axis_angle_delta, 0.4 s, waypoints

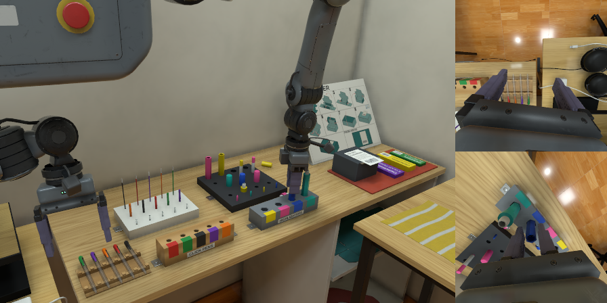R 139 -606 89, 0 0 -100, -94 35 0, 30. L -11 -13 170, -24 -6 -97, 4 100 -7, 94. Base. Camera -661 -22 624, 83 -38 -40, -41 -91 2

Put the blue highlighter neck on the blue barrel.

right position: 0.5 1.3 3.9; rotation: 0.06 0.07 -1.00 4.0; gripper: 5.2
base: 0.0 0.0 0.0
